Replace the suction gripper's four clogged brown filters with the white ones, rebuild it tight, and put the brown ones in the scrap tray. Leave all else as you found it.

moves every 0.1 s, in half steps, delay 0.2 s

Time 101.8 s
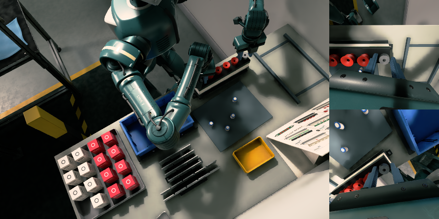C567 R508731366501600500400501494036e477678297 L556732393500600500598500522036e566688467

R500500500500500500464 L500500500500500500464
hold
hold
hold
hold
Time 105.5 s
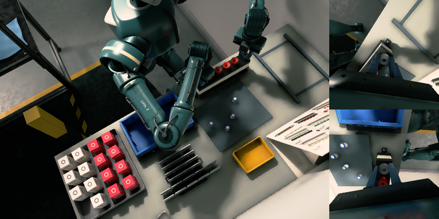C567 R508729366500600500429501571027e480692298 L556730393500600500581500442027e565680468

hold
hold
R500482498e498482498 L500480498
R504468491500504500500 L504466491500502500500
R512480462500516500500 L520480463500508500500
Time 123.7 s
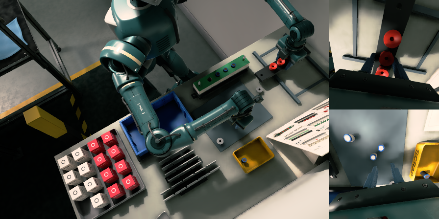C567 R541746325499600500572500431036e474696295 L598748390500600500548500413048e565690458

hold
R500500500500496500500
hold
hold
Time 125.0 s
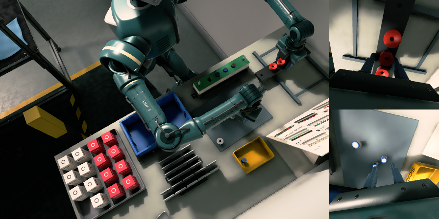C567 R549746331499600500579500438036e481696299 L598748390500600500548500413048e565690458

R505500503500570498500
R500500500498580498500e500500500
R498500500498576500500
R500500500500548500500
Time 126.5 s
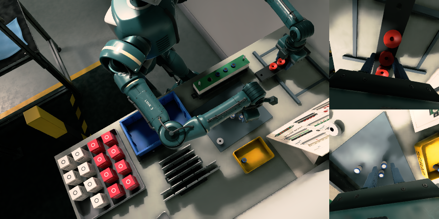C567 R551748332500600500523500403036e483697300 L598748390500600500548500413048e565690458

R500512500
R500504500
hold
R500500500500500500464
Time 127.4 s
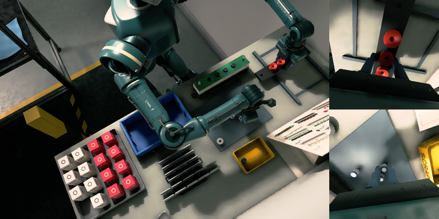C567 R551752332500600500523500403017e483700301 L598748390500600500548500413048e565690458

hold
hold
R492464511
R481432525e499464494
R462430547
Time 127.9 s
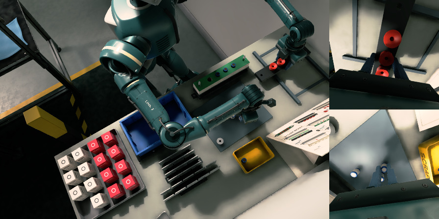C567 R550751332500600500523500403016e483700301 L598748390500600500548500413048e565690458

R443450570
R434462582
R431466586
R433466586
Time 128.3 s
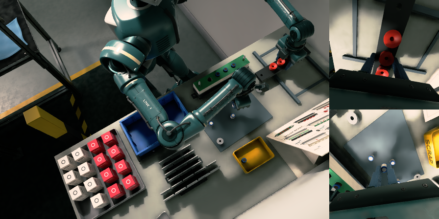C567 R539737346500600499523499403016e482693299 L598747390500600500548500413048e565690458

R433466586
R434468584e529484520
R439476577e529470520 Le500496500
R459498551e516468513 Le500494498
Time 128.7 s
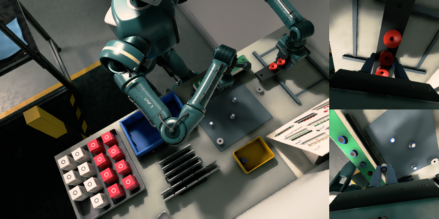C567 R527731362501600499523499403016e485692301 L598748390500600500548500413048e565690458

R480520527e507484506
R492522509
R500508502502500500500
R500500500
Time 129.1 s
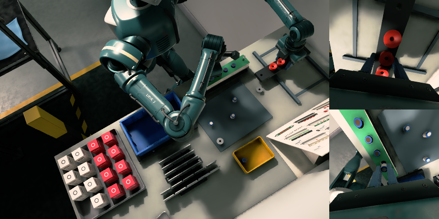C567 R520732372500600499523499403016e489687304 L598748390500600500548500413048e565690458

hold
hold
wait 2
R498512500
R498522500
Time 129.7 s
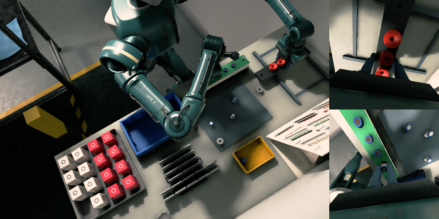C567 R520732372500600500523500403016e489687304 L598748390500600500548500413048e565690458

R498526500
R500522500
R498516500
hold
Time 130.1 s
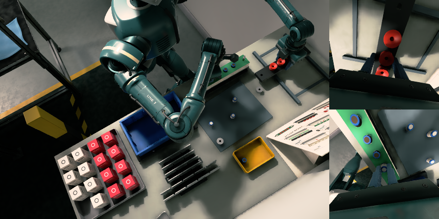C567 R520737372500600500523500403016e488690304 L598748390500600500548500413048e565690458

hold
hold
R498500500500500500513
hold
hold
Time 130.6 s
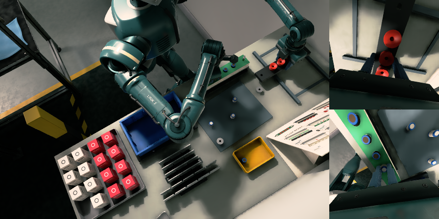C567 R520737372500600500523500403022e488690304 L598748390500600500548500413048e565690458

hold
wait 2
R511476506500496500500
R524456513500490500500
R538474522500484500500
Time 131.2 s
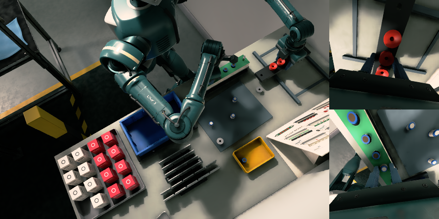C567 R519737372500600500523500403029e488690304 L598748390500600500548500413048e565690458

R548506526500480500500
R533528517500486500500
R513530507
R500520500
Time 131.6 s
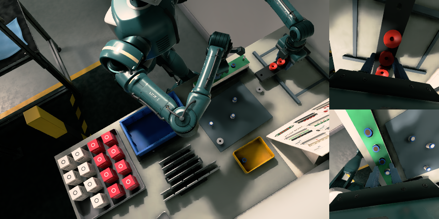C567 R528734376500600500535500406029e495689310 L598748390500600500548500413048e565690458

hold
hold
R500500500500500500471
hold
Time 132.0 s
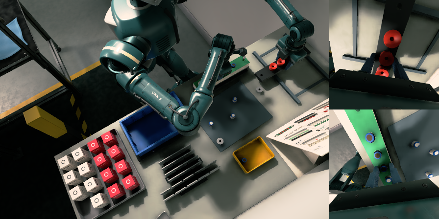C567 R529737377500600500535500407029e495690310 L598748390500600500548500413048e565690458

hold
hold
hold
hold
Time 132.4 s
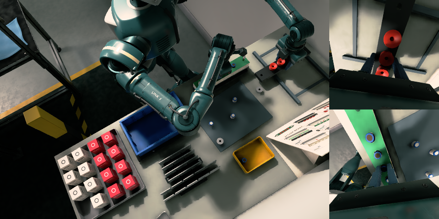C567 R529737377500600500536500407017e495690310 L598748390500600500548500413048e565690458

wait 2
R500482500
R501464494
R510462469500498500500
R518474440500496500500
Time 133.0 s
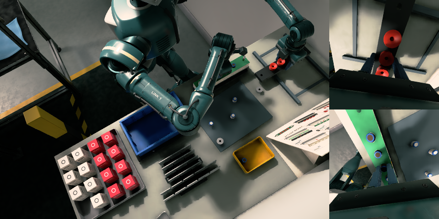C567 R529735377500600500536500407016e495690310 L598748390500600500548500413048e565690458

R523492417500496500500
R526506403500496500500
R527514399500496500500
R529514400498496500500
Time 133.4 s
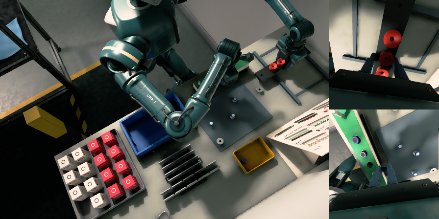C567 R533731360500600501538501408016e487688302 L598748390500600500548500413048e565690458

R529516400498496500500e460502474
R529516400498494500500e466502479
R529516400498494500500e469500481
R526516401498496500500
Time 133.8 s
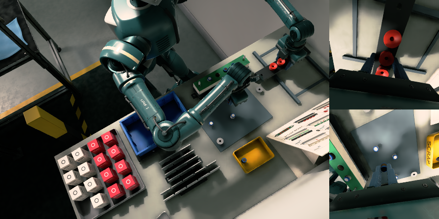C567 R539734338500600500542501409016e478689296 L598747390500600500548500413048e565690458

R527514399498496500500
R529514400500494500500
R529516400
R528516402498496498500
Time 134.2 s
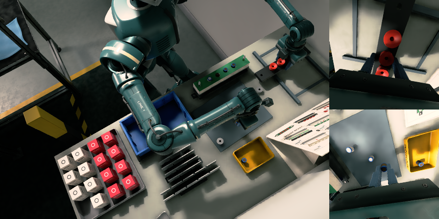C567 R545737317499600501545501411016e474690294 L598747390500600500548500413048e565690458

R527514406498494498500
R526512413
R520510433498498500500
R514508454498498500500
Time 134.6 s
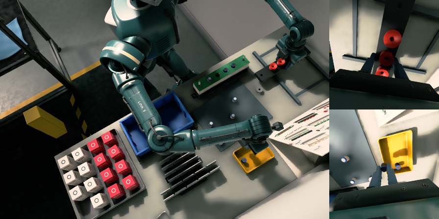C567 R551741297500600501548501412016e476691295 L598748390500600500548500413048e565690458

R507504477498498500500
hold
R502500500
hold
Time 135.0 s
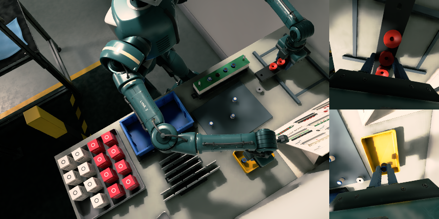C567 R552742290500600500549500413016e478692296 L598748390500600500548500413048e565690458

hold
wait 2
R500522502
R498544502
R498552500e500514500
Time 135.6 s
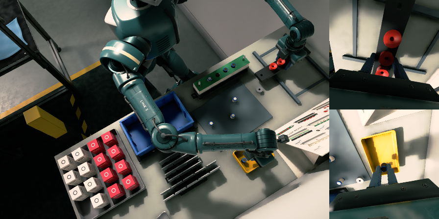C567 R553742290500600500549500413016e478692297 L598748390500600500548500413048e565690458

R500542500500500500510
R500522500500500498509
hold
hold
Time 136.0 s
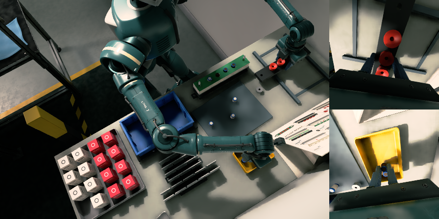C567 R552752291499600500549500413024e478695297 L598748390500600500548500413048e565690458

hold
hold
R500474502
R498450508500500500511
R493448535
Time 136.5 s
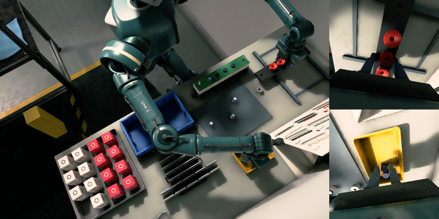C567 R552752290500600500549500413025e477695296 L598748390500600500548500413048e565690458

R484466566
R478486585
R476498595
R476504599
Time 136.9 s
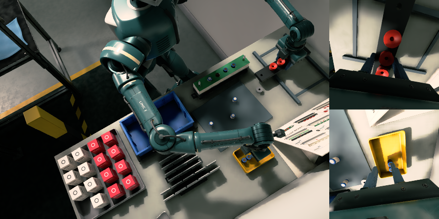C567 R550743300500600500549500413036e475692295 L598748390500600500548500413048e565690458

R476504597
R476506595e511502506
R478508589e511500506
R483512572
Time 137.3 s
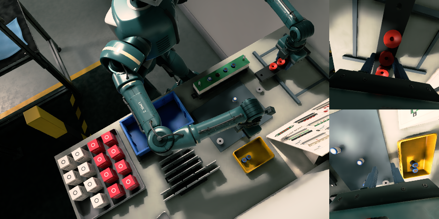C567 R545743321500600499549499413036e475693295 L598748390500600500548500413048e565690458

R488512551
R493508525
hold
R500500500
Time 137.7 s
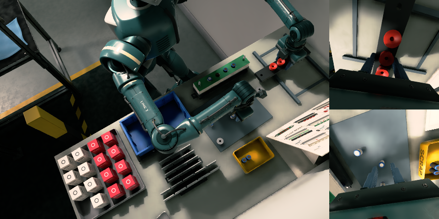C567 R542745334500600499549499413036e478694297 L598748390500600500548500413048e565690458

hold
hold
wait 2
R500512500
R500526500
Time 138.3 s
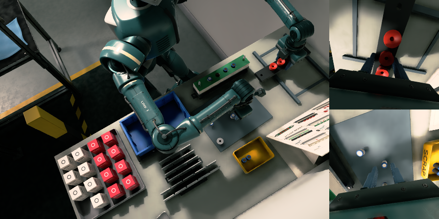C567 R542746334500600500549500413036e478694297 L598748390500600500548500413048e565690458

R500530500
R500524500
R500512500
hold
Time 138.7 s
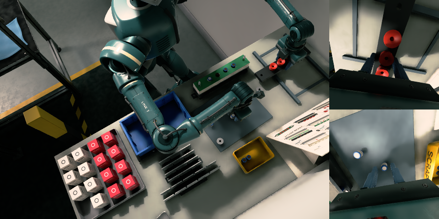C567 R542751334500600500549500413036e477697297 L598748390500600500548500413048e565690458

R500500500
R500500500500500500464
hold
hold
hold
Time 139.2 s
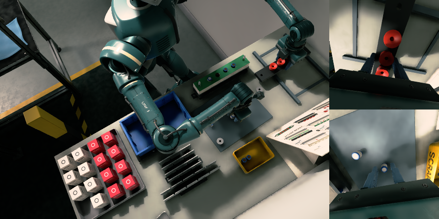C567 R542752334500600500549500413031e477697297 L598748390500600500548500413048e565690458

hold
hold
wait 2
R494474517
R488448536
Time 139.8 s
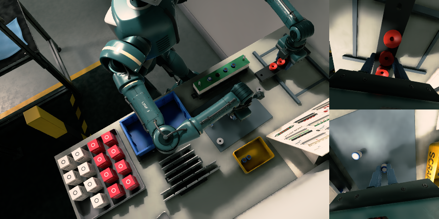C567 R542751334500600500549500413016e478697297 L598748390500600500548500413048e565690458

R479442561
R474450578
R472452586502500500500e531474519
R472454588
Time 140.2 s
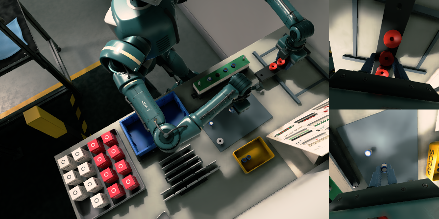C567 R539742344500600499549499413016e481693299 L598748390500600500548500413048e565690458

R470454588
R470458588
R472466586
R476480579
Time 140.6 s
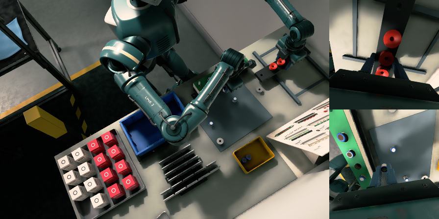C567 R534733360500600500549500413016e487689303 L598748390500600500548500413048e565690458

R483504552
R491522523
R497520505
hold
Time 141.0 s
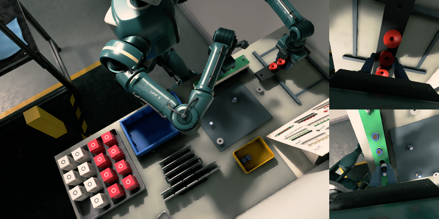C567 R529729376500600500549500413016e495687310 L598748390500600500548500413048e565690458

hold
hold
hold
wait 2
R498512498
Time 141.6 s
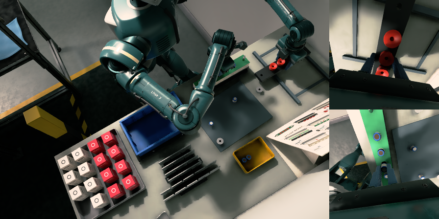C567 R529732377500600500549500413016e495688310 L598748390500600500548500413048e565690458

R498522498
R498526500
R500522500
R500516500
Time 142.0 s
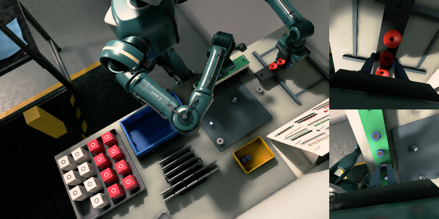C567 R529735377500600500549500413016e495690310 L598748390500600500548500413048e565690458

hold
hold
hold
R498500500500500500514
hold
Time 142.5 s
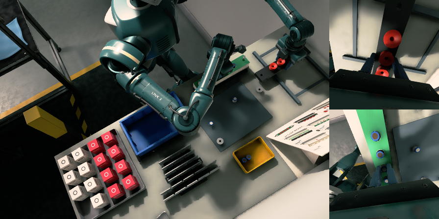C567 R529737377500600500549500413016e495691310 L598748390500600500548500413048e565690458

hold
R500500500
hold
hold
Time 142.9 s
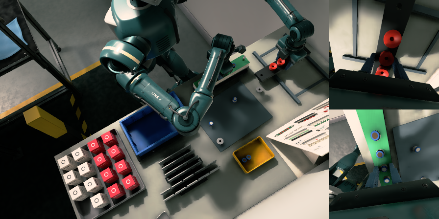C567 R529737377500600500549500413030e495691310 L598748390500600500548500413048e565690458

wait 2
R511480506
R524464513
R539478520
R544504525
R531522517
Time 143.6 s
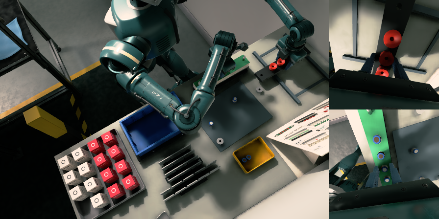C567 R532733378500600500549500413030e498689314 L598748390500600500548500413048e565690458

R513526507
R502518500e498502498
hold
hold
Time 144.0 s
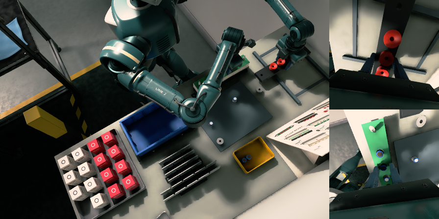C567 R537737381500600500549500413030e500691317 L598748390500600500548500413048e565690458

R498500500500500500470
hold
hold
hold
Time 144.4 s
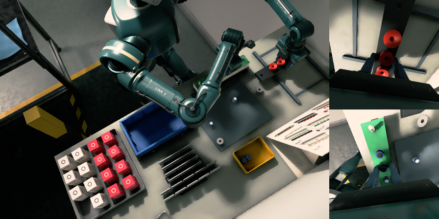C567 R537737381500600500549500413022e500690316 L598748390500600500548500413048e565690458

hold
hold
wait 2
R500482498
R502464492
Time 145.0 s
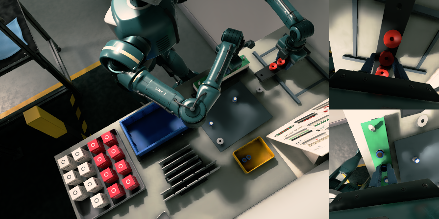C567 R537737381500600500549500413016e500690316 L598748390500600500548500413048e565690458

R509462467
R517474436
R520492414
R522506404
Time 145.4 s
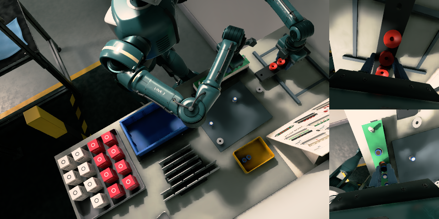C567 R538732378500600500549500413016e499688315 L598748390500600500548500413048e565690458

R523514399498500500500
R523514399
R523516397
R523516399
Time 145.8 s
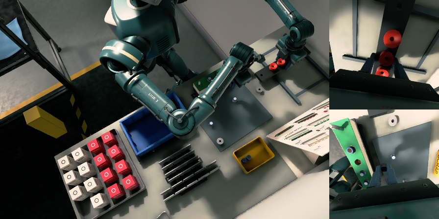C567 R542732359500600501549501413016e490689306 L598748390500600500548500413048e565690458

R523516399
R523516399e471498480
R523516399
R523512399498498500500
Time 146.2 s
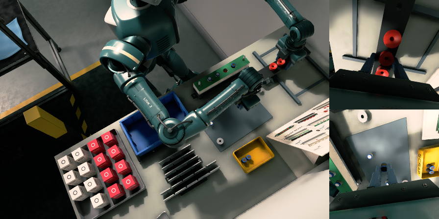C567 R548736334500600501549501413016e481690299 L598748390500600500548500413048e565690458

R523514397
R523516399
R522516402
R520512410
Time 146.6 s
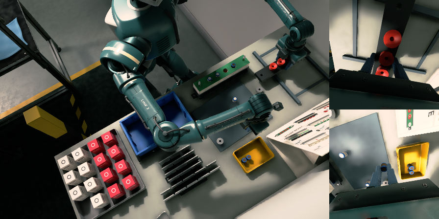C567 R552738315500600500550500413016e480691297 L598747390500600500548500413048e565690458

R516510430
R512506453
R507502477
hold
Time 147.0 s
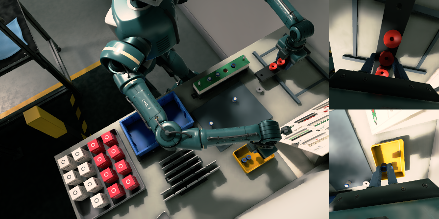C567 R556742295500600501550501413016e482692299 L598748390500600500548500413048e565691458

R500500500
hold
hold
hold
hold
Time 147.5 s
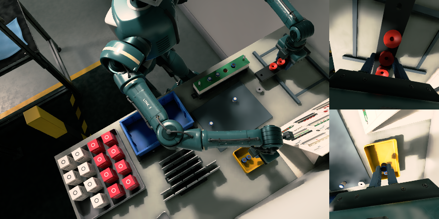C567 R557742293500600500550500413016e482692299 L598748390500600500548500413048e565691458

R500522500e500500500
R500546502e502512500
R500552502
R500542500500500500510
R500520500500500500509
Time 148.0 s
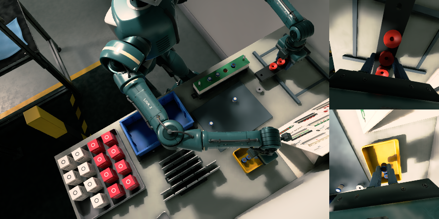C567 R557749293500600500550500413016e482694299 L598748390500600500548500413048e565691458

hold
R500500500
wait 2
R498470500
R493444505500500500511
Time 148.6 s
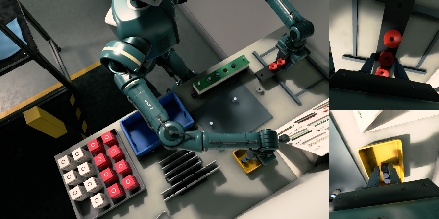C567 R557752293500600500550500413025e482695300 L598748390500600500548500413048e565691458

R470442527
R444460552
R426482564
R416496573e431498468
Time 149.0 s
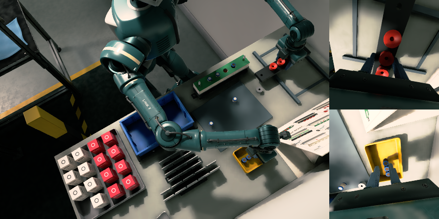C567 R553743297500600500550500413025e476692295 L599748390500600500548500413048e565691458

R413504576502500500500
R413506576
R415508575
R420510571
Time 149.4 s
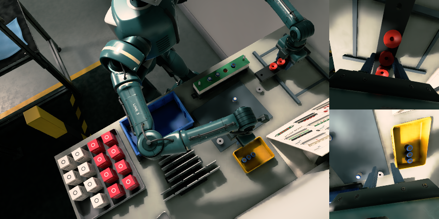C567 R535741312501600499550499413036e462692290 L598747390500600500548500413048e565690458

R435516558
R453520541
R475516523
hold
